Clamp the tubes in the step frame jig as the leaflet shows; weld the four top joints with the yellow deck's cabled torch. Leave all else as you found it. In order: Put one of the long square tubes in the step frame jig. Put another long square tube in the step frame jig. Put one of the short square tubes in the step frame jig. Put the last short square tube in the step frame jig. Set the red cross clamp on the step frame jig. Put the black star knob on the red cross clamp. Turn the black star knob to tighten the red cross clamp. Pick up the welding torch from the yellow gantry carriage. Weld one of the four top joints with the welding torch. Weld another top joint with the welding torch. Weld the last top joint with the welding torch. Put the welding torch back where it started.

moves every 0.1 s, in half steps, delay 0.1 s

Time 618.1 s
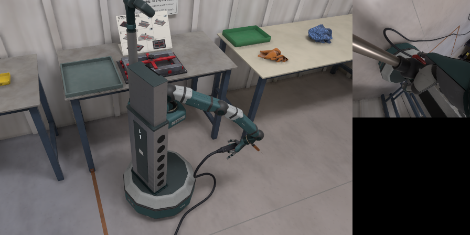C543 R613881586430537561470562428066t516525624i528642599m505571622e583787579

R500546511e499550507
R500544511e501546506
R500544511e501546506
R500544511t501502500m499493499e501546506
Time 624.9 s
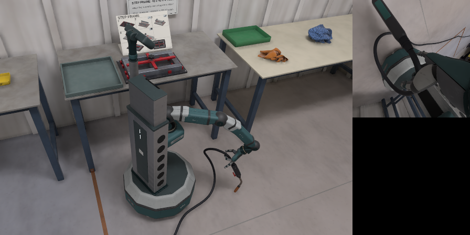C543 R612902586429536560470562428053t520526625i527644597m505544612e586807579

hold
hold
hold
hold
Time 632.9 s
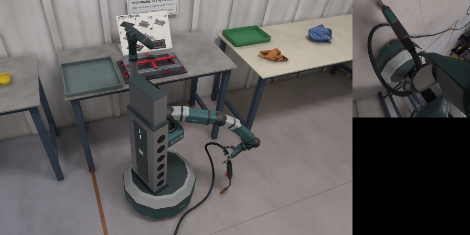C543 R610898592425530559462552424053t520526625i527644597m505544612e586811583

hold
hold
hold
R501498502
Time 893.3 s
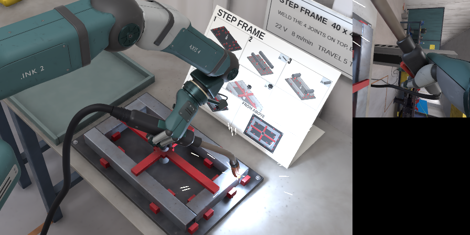C547 R490705421425566505483487402000t518526628i520536602m505540600e479612406

R512508494500504508500
hold
hold
R504490492
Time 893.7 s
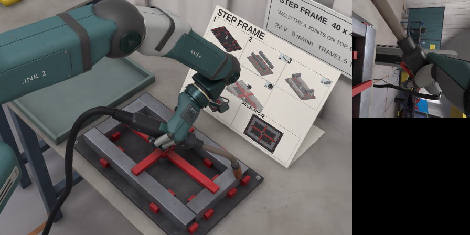C547 R491707421426567505482487402000t518526628i520536602m505540600e479615406

R504492492
hold
hold
hold
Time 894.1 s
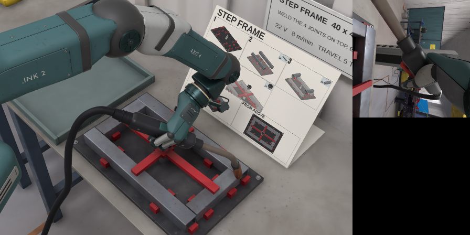C547 R491707421426567505482488402000t518526628i520536602m505540600e479615406

hold
hold
hold
hold
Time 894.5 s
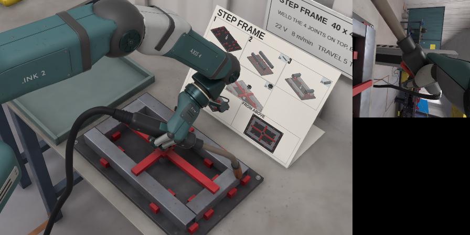C547 R491707421426567505482488402000t518526628i520536601m505540600e479615406

R500486492500502510500
R496482492
hold
R502490492500502510500
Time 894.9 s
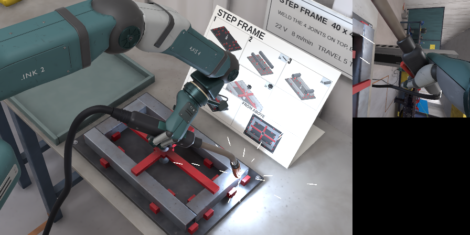C547 R490706421426567505483487402000t518526628i520536601m505540600e479613406

hold
hold
hold
hold
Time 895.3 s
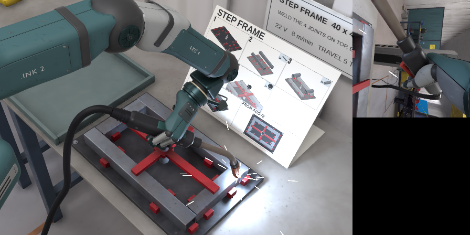C547 R490706421425566505483487402000t518526628i520536601m505540600e479613406

hold
hold
hold
hold
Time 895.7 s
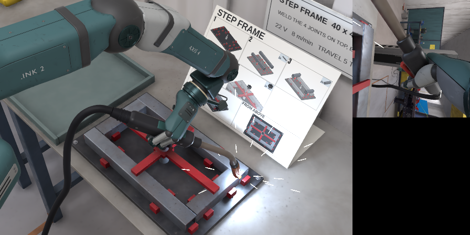C547 R490706421425566505483487402000t518526628i520536601m505540600e479613406

R504488494
R504484494
R504486494
R502490494500502510500
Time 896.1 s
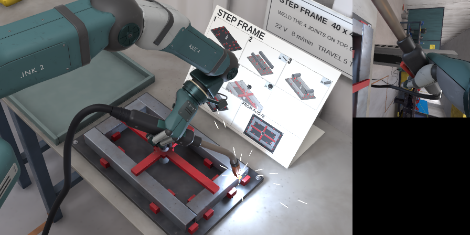C547 R490705421426567504483487402000t518526628i520536601m505540600e479612406

hold
R502492494
R502492494500502510500
R502492494
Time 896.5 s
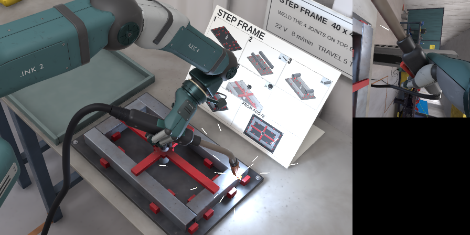C547 R489705422425566504484487402000t518526628i520536601m505540600e478612406

R502492494
R502492494
R500492494500502510500
hold
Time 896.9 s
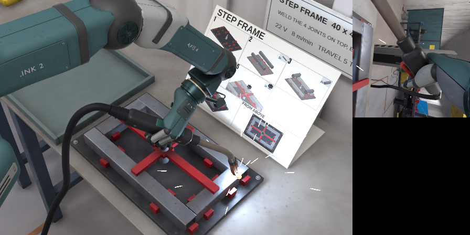C547 R489705422425566503484487402000t518526628i520536601m505540600e478612407

R502492494500502508500
R502492494
hold
R502492494500500510500
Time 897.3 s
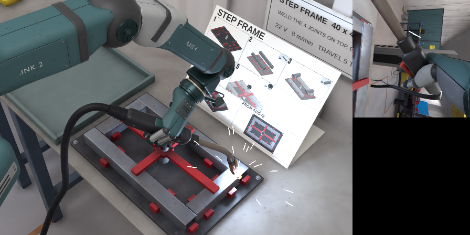C547 R488705422426567503484487402000t518526628i520536601m505540600e478611407

R502492494
R502492494
R502492494
R502492494
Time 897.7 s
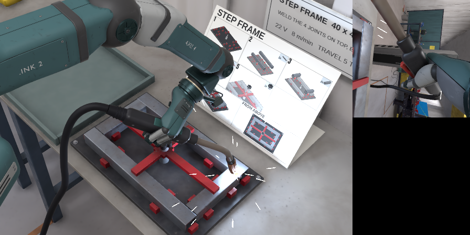C547 R488705423425566503485487402000t518526628i520536601m505540600e477611407

R502492494
R502492494
R502492494
R502492494
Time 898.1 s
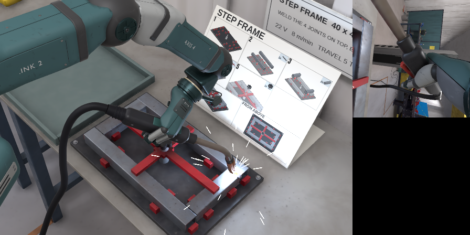C547 R487705423425567502485487402000t518526628i520536601m505540600e477611408

R502492494500500510500
R502492496
R502492496
R502492494
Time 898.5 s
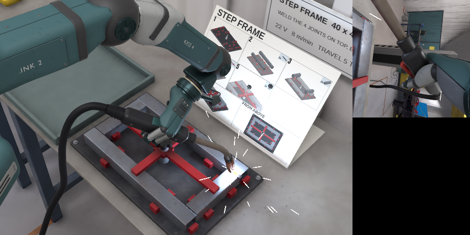C547 R487705423425566502486487402000t518526628i520536601m505540600e477611408

R502492494
R502492494
R502492494
R502492494500502508500
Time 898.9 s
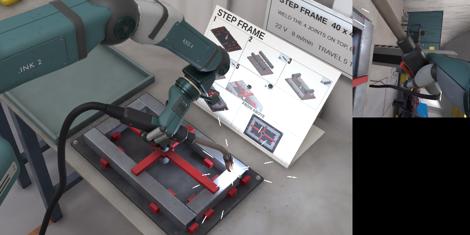C547 R486705423425566501487487402000t518526628i520536601m505540600e477611408

R502492494
R502490496
R500492496500500510500
hold
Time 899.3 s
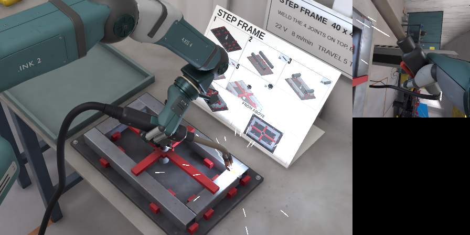C547 R485705424425566501488487402000t518526628i520536601m505540600e476610409

R502492494
hold
R502492494
hold
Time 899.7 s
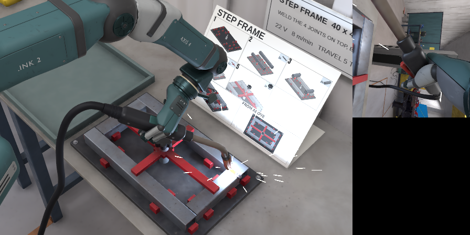C547 R485705424425566501488487402000t518526628i520536601m505540600e476610409

R502492494
R502492494
R502492496500502508500
R502492496
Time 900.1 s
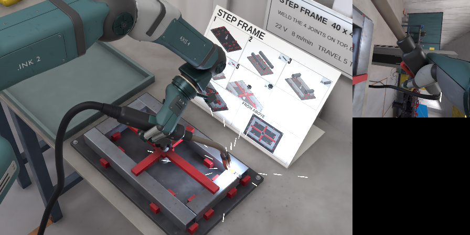C547 R485705424425566500488487402000t518526628i520536601m505540600e476610410

R502492494500502510500
R502492494
R502492494500502510500
R502492496
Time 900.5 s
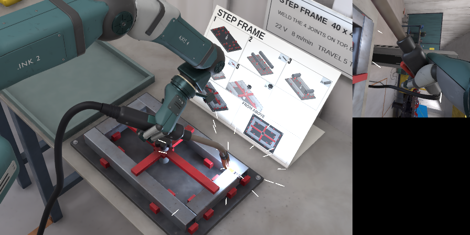C547 R484705424425566500489487401000t518526628i520536601m505540600e475610410

hold
hold
R504492494500502508500
hold
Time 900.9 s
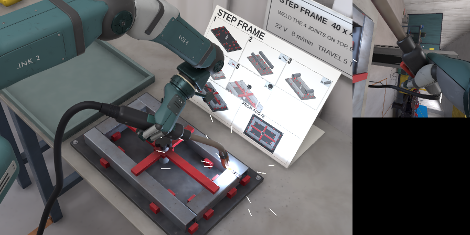C547 R484705425425567500489488401000t518526628i520536601m505540600e475610410

hold
hold
Ri500502505
Ri500504505
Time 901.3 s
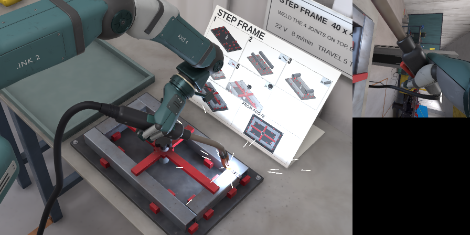C547 R484705425425567500489488401000t518526628i520536603m505540600e475609410

Ri500505506
Ri500504505
Ri501502504
Ri500500502
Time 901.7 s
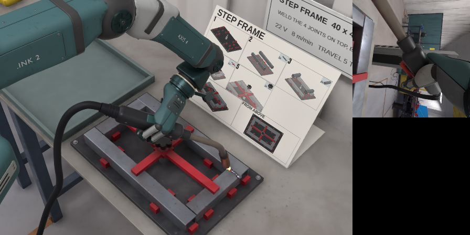C547 R484705425425567500489488401000t518528628i520542611m505540600e475609410

R504492492t500510498i500497501
hold
hold
hold
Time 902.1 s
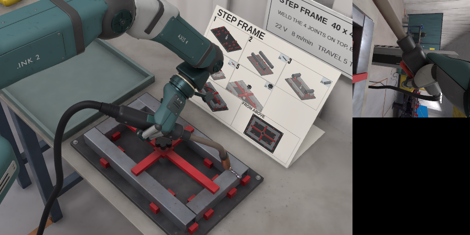C547 R484705424425567500489488401000t518530627i520540612m505539600e475609410

Ri500506505
Ri500508506
Ri500509506
R502484490i502507505
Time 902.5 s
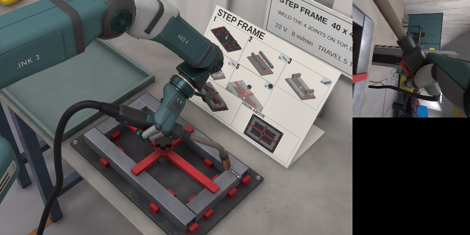C547 R484705424425567500489488401000t518530627i520548618m505540600e475609410

R498470482i502503503
R486462466498504510500i502499502
R470464446498506512500
R460472432498508512500
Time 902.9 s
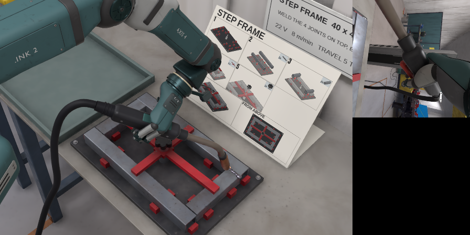C547 R480700419425566501488487402000t518530627i522550622m505540600e476599409

R456480428498508512500
R454488428498508512500e504458472
R452492428498508512500e502466470
R456494434498510512500
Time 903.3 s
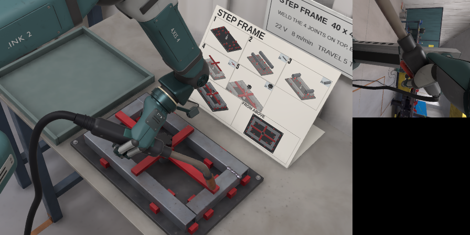C547 R469699403424565504482486403000t519530627i522550622m505540600e477588404

R462498444498508512500
R474506458498506512500
R482518472498504510500
R492518486
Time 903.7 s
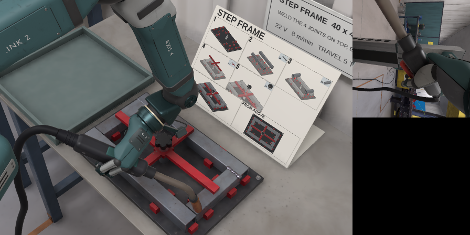C547 R464701397423564506479485403000t519530627i522550622m505540600e479588402

hold
R502496496500502508500
hold
hold
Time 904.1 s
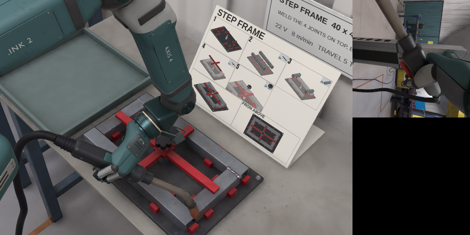C547 R463703396423564506479484404000t519530627i522550622m505539600e479589402

hold
hold
hold
hold
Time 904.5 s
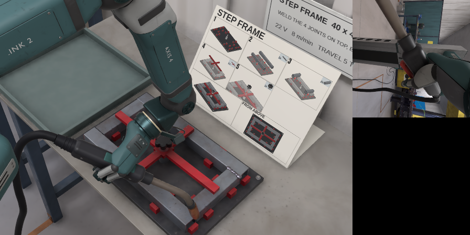C547 R463703396423564506479484404000t519530627i522550622m505539600e479589402

hold
hold
R502494496
hold
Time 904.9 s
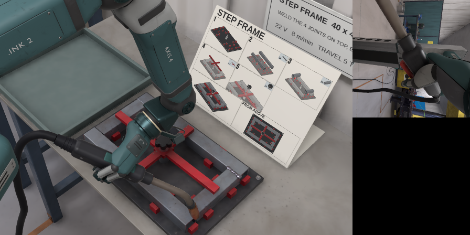C547 R463703396423564506479484404000t519530627i522550622m505539600e479589402

Ri498493495
Ri498491495
Ri499494497
Ri500500501
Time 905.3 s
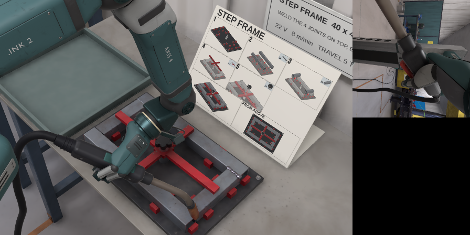C547 R463703396423564506479484404000t519530627i520543618m505539600e479589402

Ri500502501
hold
hold
hold
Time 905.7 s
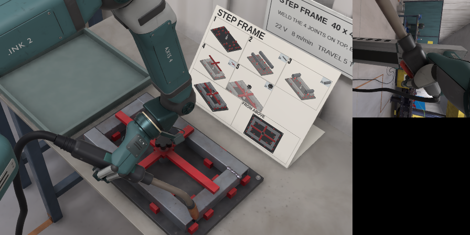C547 R463703396423564506479484404000t519530627i521545619m505539600e479589402

hold
hold
Ri499494495
hold
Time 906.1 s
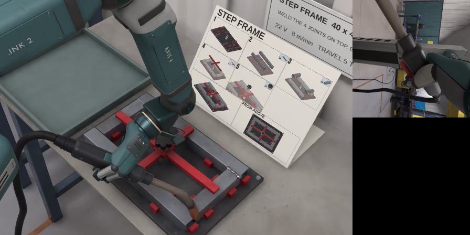C547 R463703396423564506479484404000t519529627i519542616m505539600e479589402

Ri500496497
Ri501499500
hold
Ri501500500
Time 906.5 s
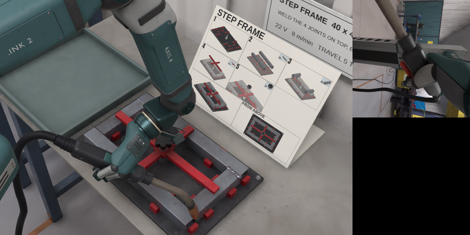C547 R463703396423564506479484404000t519529627i520541616m505539600e479589402

hold
hold
hold
hold
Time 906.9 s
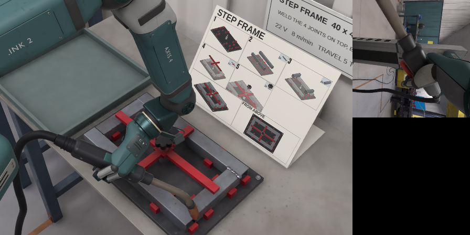C547 R463703396423564506479484404000t519529627i521542616m505539600e479589402

Ri499494495
hold
Ri499496496
Ri500499498
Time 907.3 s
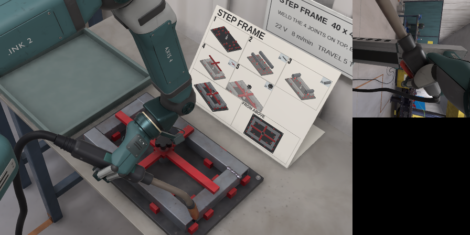C547 R463703396423564506479484404000t519529627i520539613m505539600e479589402

Ri500499499
hold
hold
hold
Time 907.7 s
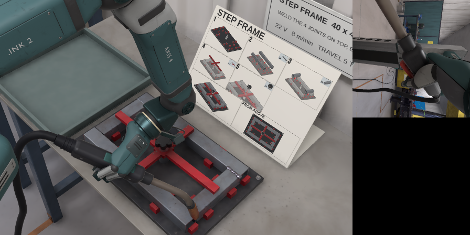C547 R463703396423564506479484404000t519529627i520539613m505539600e479589402

hold
R500494500502500508500
R498496502502498508500
R498496502
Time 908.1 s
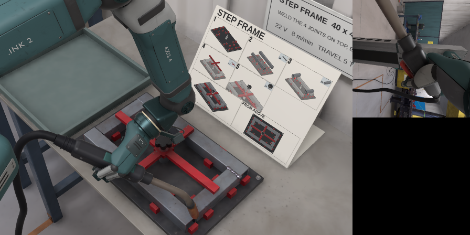C547 R462703397423564505480484403000t519529627i520539613m505539600e478589402

hold
hold
R504492496
hold
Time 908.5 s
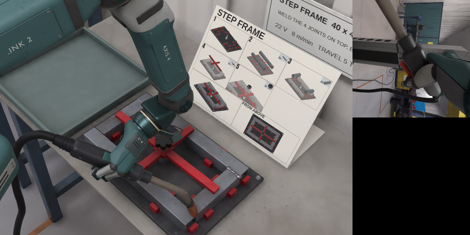C547 R462703397423564505481484403000t519529627i520539613m505539600e478589403

hold
hold
hold
Ri499495495
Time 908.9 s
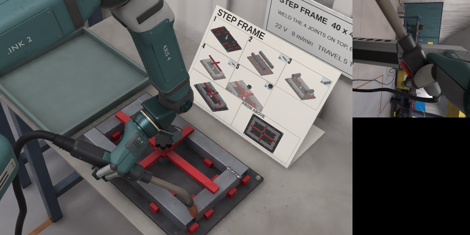C547 R462703397423564505481484403000t519529627i520539613m505539600e478589403

hold
hold
Ri500497497
hold
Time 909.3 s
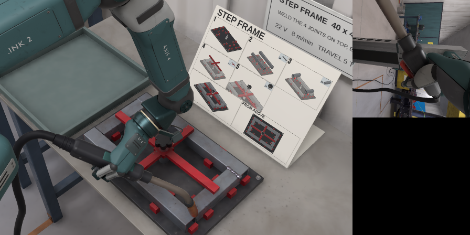C547 R462703397423564505481484403000t519529627i520538611m505539600e478589403

hold
hold
hold
hold
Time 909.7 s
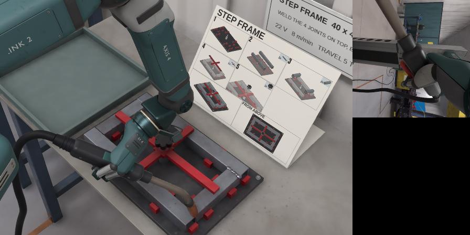C547 R462703397423564505481484403000t519529627i520538611m505539600e478589403

Ri499495494
hold
hold
Ri500496496
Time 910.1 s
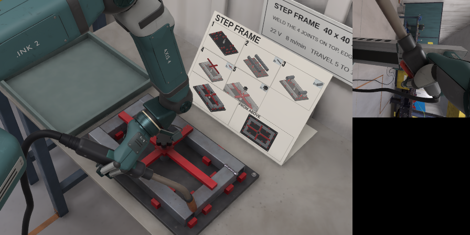C547 R462703397423564505481484403000t519529627i520537609m505539600e478589403

hold
hold
hold
hold
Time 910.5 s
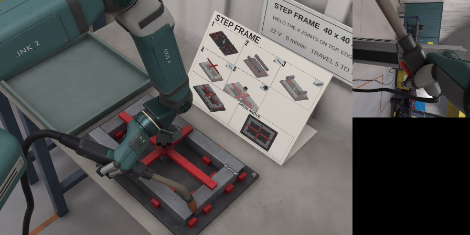C547 R462703397423564505481484403000t519529627i520537609m505539600e478589403

hold
Ri499495494
hold
hold
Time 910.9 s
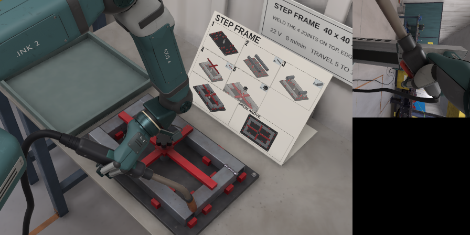C547 R462703397423564505481484403000t519529627i520537608m505539600e478589403

hold
hold
hold
hold
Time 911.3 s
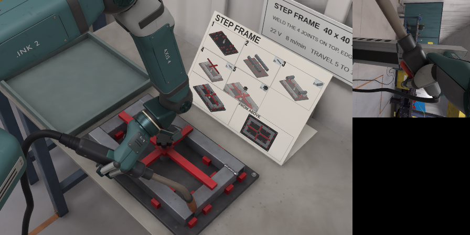C547 R462703397423564505481484403000t519529627i520537607m505539600e478589403

hold
hold
R502494498
hold
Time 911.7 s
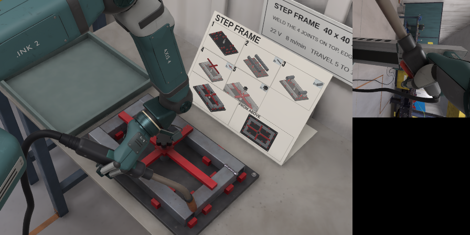C547 R462703397423564505481484403000t519529627i520537607m505539600e478589403

hold
R502494496
hold
hold
